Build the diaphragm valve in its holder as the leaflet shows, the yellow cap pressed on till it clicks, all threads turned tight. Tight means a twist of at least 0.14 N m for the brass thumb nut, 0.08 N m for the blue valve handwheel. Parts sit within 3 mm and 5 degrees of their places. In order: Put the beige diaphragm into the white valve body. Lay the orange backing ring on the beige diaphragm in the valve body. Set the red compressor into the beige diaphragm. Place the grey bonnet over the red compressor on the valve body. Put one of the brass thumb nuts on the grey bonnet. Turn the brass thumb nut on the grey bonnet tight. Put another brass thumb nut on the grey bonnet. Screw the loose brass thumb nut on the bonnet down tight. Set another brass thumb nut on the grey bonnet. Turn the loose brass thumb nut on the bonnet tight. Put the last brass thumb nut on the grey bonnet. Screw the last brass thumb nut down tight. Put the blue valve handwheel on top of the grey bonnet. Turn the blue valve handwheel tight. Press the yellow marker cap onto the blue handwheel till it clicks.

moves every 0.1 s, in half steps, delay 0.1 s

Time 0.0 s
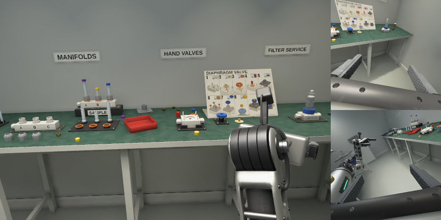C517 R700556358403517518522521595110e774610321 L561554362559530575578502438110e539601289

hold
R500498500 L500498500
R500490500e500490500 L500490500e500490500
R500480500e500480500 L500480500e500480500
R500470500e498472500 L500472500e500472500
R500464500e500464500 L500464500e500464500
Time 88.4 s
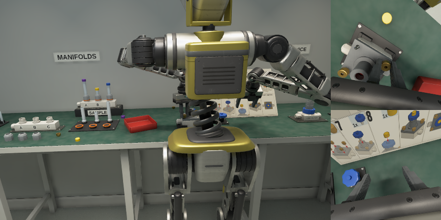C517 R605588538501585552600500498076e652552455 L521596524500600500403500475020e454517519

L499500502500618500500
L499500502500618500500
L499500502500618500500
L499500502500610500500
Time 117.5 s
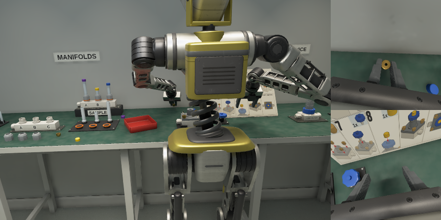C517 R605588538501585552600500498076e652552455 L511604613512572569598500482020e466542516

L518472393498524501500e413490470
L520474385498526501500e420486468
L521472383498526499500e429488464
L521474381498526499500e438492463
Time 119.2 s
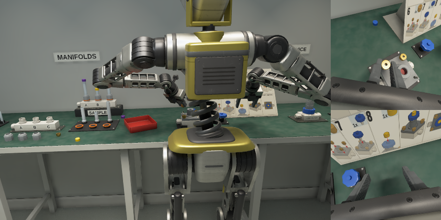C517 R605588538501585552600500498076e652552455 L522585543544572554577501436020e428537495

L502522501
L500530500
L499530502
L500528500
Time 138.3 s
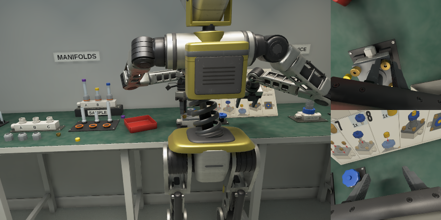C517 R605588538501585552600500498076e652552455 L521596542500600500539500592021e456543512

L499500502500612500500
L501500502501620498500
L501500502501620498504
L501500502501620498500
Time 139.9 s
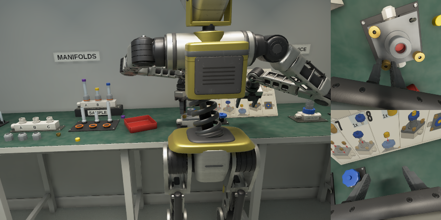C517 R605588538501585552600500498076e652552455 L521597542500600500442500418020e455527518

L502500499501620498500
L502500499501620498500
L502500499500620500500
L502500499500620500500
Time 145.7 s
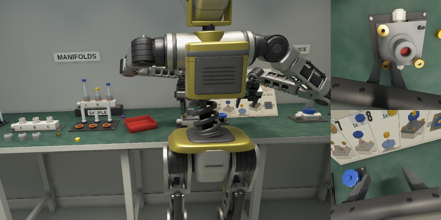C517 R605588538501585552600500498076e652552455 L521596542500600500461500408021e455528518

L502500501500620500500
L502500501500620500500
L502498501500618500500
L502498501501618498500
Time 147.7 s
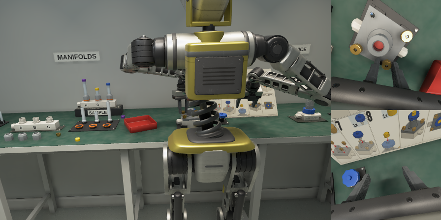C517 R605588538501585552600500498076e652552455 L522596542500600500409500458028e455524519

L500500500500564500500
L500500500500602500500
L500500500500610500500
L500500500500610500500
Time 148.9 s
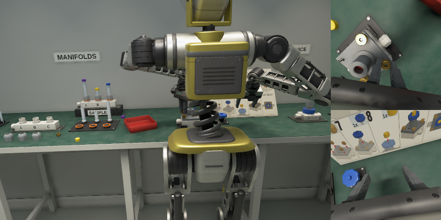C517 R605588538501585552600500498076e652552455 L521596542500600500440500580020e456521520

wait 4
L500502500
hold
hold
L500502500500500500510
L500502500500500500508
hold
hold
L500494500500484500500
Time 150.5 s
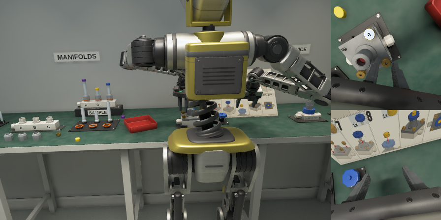C517 R605588538501585552600500498076e652552455 L521593542500600500419500559028e455520520

L461472492501398502500
L431486486505404506500
L399500480510406507500
L380508476513406506500e408492443
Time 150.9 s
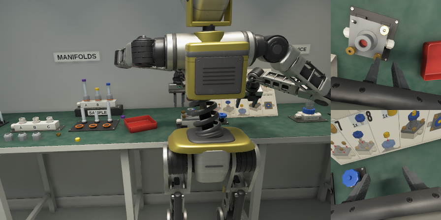C517 R605588538501585552600500498076e652552455 L513587541498600502401498487028e447518517

L373512472513406506500e407492433
L373510472515408505503
L373512472518408503500
L374510475520406502500
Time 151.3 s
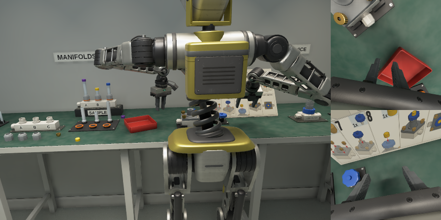C517 R605588538501585552600500498076e652552455 L486589535490599508433500426032e427517502

L374510475523406501500
L374510475523408499500
L373510472526410497500
L372510474528410496500
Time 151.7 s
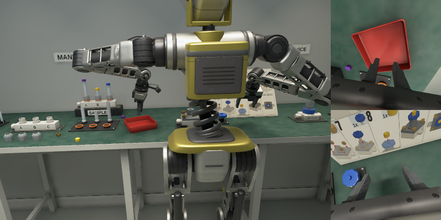C517 R605588538501585552600500498076e652552455 L458591530482597515497515401031e413516480

L372510474529410494500
L372510474531410493503
L372510474534412491500
L375508473537412488500
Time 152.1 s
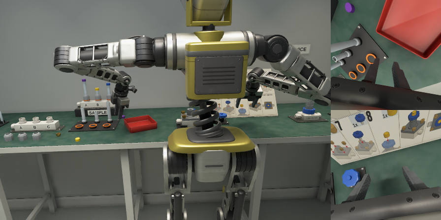C517 R605588538501585552600500498076e652552455 L430593524474594522560533427035e406512458

L375508473538414486500
Re500500500 L373510472538414486500e503488442
L372510474540416485500
L374508475543418484500
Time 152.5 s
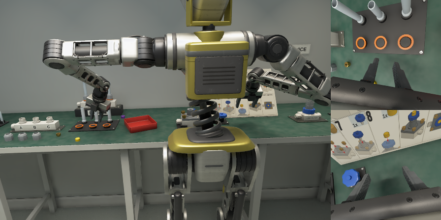C517 R605588538501585552600500498076e652552455 L405595519468591527590538481034e406508444

L375508473543418482500
L384508476543424484500
L398506480538436484500
L421504485531450486500
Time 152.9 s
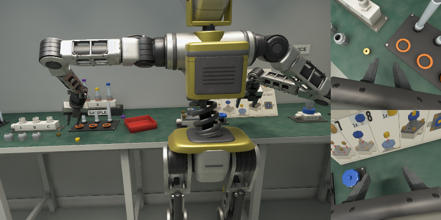C517 R605588538501585552600500498076e652552455 L375597513460585534582518554034e407507438

L447502488521466492500
L471502493512482495500
L488500498
L498500501500498500500
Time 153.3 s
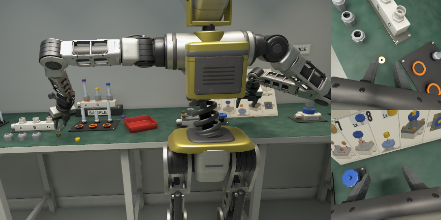C517 R605588538501585552600500498076e652552455 L362598510456582537565500576034e407508438

hold
hold
L493514502502498501500
L484528504502496499500
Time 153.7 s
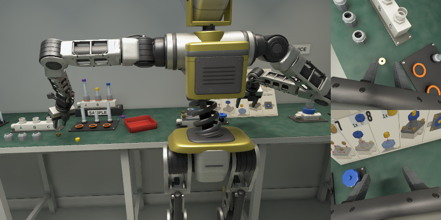C517 R605588538501585552600500498076e652552455 L361598511456582536564500577034e407508438

L480536502502496499500
L485540502502496499500
L494538500
L498532499
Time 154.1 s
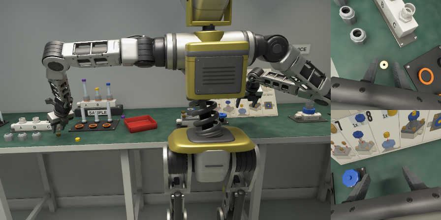C517 R605588538501585552600500498076e652552455 L358605511456582537561498579034e406510445

L500518500498502501500
L500506500498504501480
L500500500498504501500
L500500500498504501500
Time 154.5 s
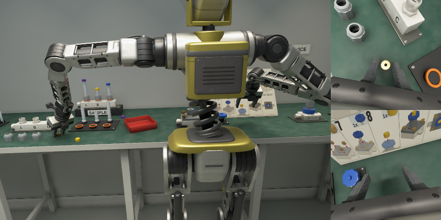C517 R605588538501585552600500498076e652552455 L358610511456582536562499578033e406511449

hold
L500500500499502502493
L500500500500500500504
hold
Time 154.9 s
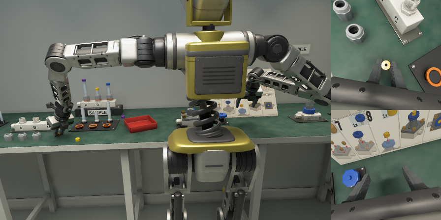C517 R605588538501585552600500498076e652552455 L358610511456582537564500577021e406511449

L500500500500500500500
hold
hold
L506478502500502500500
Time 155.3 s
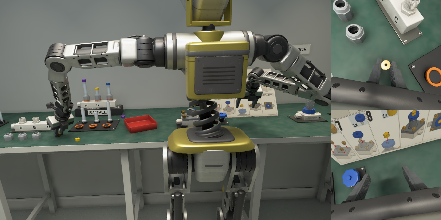C517 R605588538501585552600500498076e652552455 L358610511456582537564500577021e406511449

L519458506498504499500
L556458517494516498500
L593468532491532495500
L613474540489538495500
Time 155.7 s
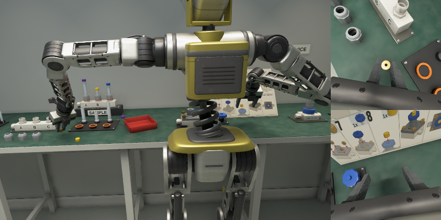C517 R605588538501585552600500498076e652552455 L363603513458583537568501573021e406509443

L621478543489538495500
L623480543492538493500
L625482544493536494500
L625482542495534496500
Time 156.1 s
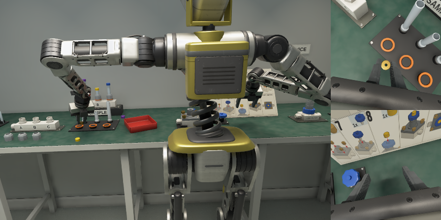C517 R605588538501585552600500498076e652552455 L389598522473587541586503551021e406507441

L626482540497532497500
L625484537497530495500
L625484535497530495500
L626484534499528498500
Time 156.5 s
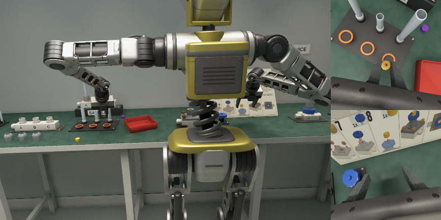C517 R605588538501585552600500498076e652552455 L417594530486589543596502528021e406509447

L627486530499526498500
L629486524501526496500
L628486520501526496500e510514572
L629486516501524498500e514512579
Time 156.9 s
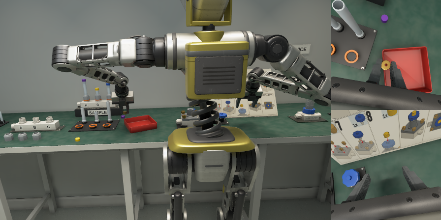C517 R605588538501585552600500498076e652552455 L445591536497590544600500507021e406513460

L630484512501524498500e522514586
L630486504501524498500e529518586
L630486499503524497500e537518586
L629486493503524497500e547522587
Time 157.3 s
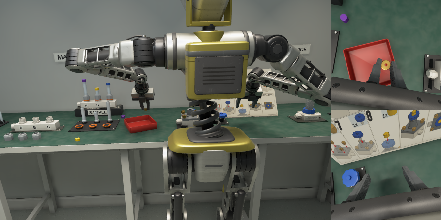C517 R605588538501585552600500498076e652552455 L473588539506589544599499489021e412516478

L629484489503524497500e555520588
L629484482505526497500e566518587
L628484478505528497500e573516583
L627482473505528497500
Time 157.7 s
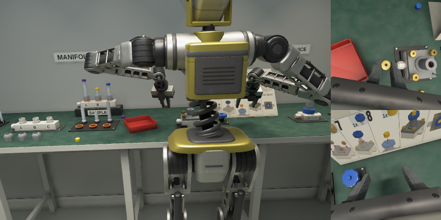C517 R605588538501585552600500498076e652552455 L498585537515588545596498473021e424520498

L625482473507528496500
L622484470509530497500e590516561
L613488471509532497500e588510549
L578508475509528497500
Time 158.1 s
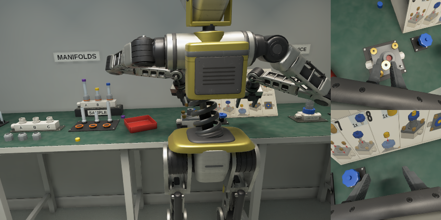C517 R605588538501585552600500498076e652552455 L529581530527585545587498450021e443524513

L539530482507522498500
L512530489504514499500
L502518494502506499500
L499508498
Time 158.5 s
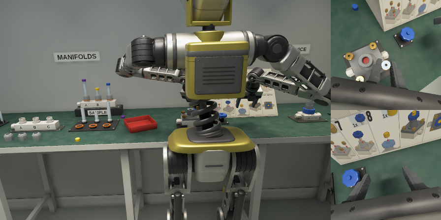C517 R605588538501585552600500498076e652552455 L540585525536582544577500436021e451528516

hold
hold
hold
L498514501
L498526501
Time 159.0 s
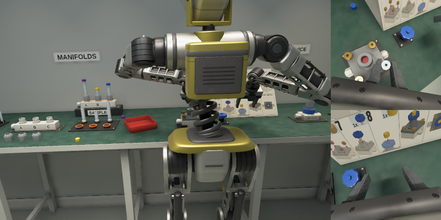C517 R605588538501585552600500498076e652552455 L540586525537582544577500436021e450529515

L498530499
L501528498
L500526500
L500520500
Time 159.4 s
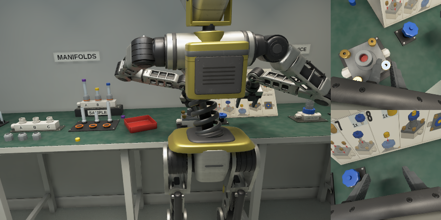C517 R605588538501585552600500498076e652552455 L540592525537582544577500436021e450533514

L500512500
L500504500
hold
hold
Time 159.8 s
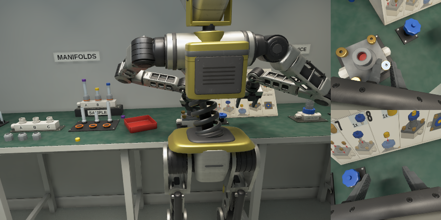C517 R605588538501585552600500498076e652552455 L540594525537582544577500436021e450535513

L500500500500500500510
L500500500500500500507
hold
hold
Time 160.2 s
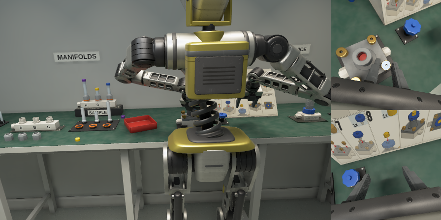C517 R605588538501585552600500498076e652552455 L540594525537582544577500436028e450535513

L499500502493474504500e526506510
L499502504481428509500
L497502503472398510500e594544514
L496504499469388507500
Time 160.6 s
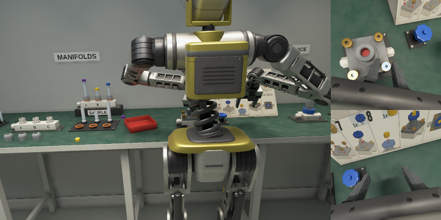C517 R605588538501585552600500498076e652552455 L540595526523586546590499457028e457538515

L495504496468386501500e575516508
L495504494468386495500e551494511
L499500498470386487500
L501502496475386480500
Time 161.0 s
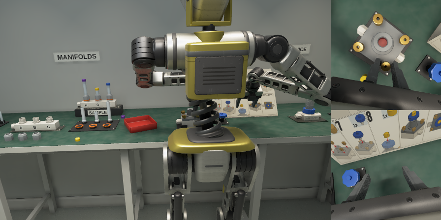C517 R605588538501585552600500498076e652552455 L539595525489596527592500540028e473542517

L501504496480388475500
L501506498485392473500
L500504500490446478486
L500502500495536490500
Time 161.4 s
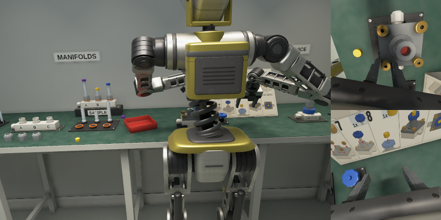C517 R605588538501585552600500498076e652552455 L539596524497600500526501597027e471551511

L502500501499596496500
L502500501501616498500
L502500501500620500500
L500500500500620500500
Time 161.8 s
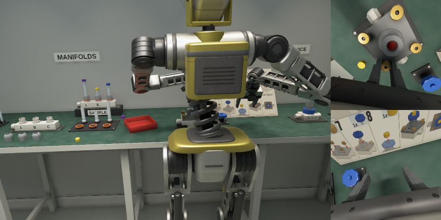C517 R605588538501585552600500498076e652552455 L539596524500600499581500558020e468547513

L500500500501618498500
L500500500500618500500
L500500500500618500500
L500500500500618500500
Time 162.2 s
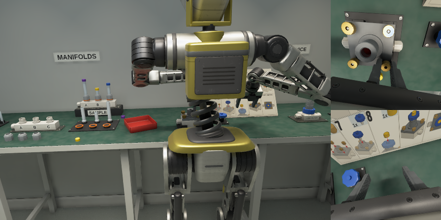C517 R605588538501585552600500498076e652552455 L539596524500600500596500473020e468541516

L498500499500618500500
L498500499498618499500
L498500499498620499500
L498500499500620500500
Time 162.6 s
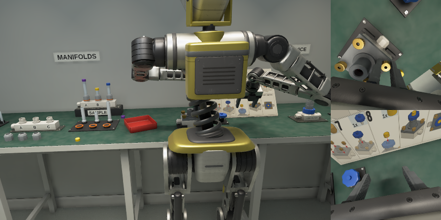C517 R605588538501585552600500498076e652552455 L539596524500600500540500408020e468535519

L498500501500618500500
L498500501498618499500
L499500502500618500500
L499500502500618500500
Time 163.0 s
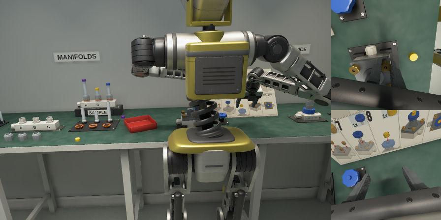C517 R605588538501585552600500498076e652552455 L539596524500600500464500407020e468530521

L499500502500618500500
L499500502500618500500
L499500502500618500500
L499500502498618499500
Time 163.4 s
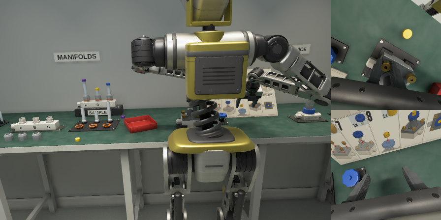C517 R605588538501585552600500498076e652552455 L539597524500600500402500480020e469525522

L499500502498620499500
L499500502501620498500
L499500502501618498500
L501500502501618498500
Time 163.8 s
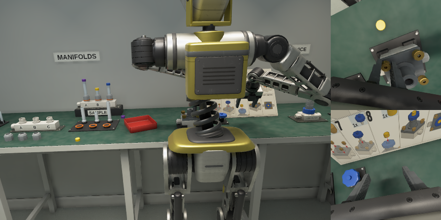C517 R605588538501585552600500498076e652552455 L539597524500600499423500564020e470521523

L501500502500592500500
L501500502500544500500
L501500502500512500500
hold
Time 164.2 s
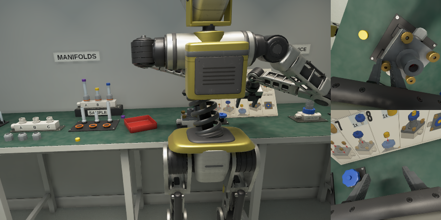C517 R605588538501585552600500498076e652552455 L539597524499600499466500594020e471519523

L500500500
L500500500500472500510
L500500500500424500508
L499502502500392500500
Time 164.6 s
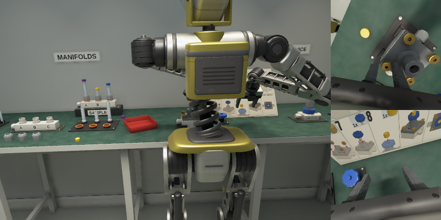C517 R605588538501585552600500498076e652552455 L539596524499600500452500588030e471519523

L500500500500382500500
L498500499500380500500
L501500498500380500500
L500500500500382500500
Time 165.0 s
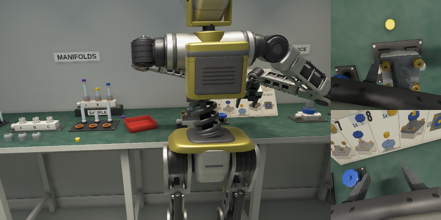C517 R605588538501585552600500498076e652552455 L539596524500600500405500530028e469523523

L500500500500382500500
L500500500499380502500
L500502500499380502500
L500500500500380500500
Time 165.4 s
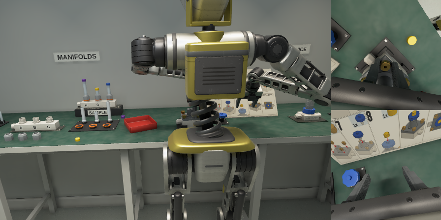C517 R605588538501585552600500498076e652552455 L539596524500600499424499435028e469527522

L500500500500380500500
L500500500502382501500
L500500500502382501500
L500500500500382500500
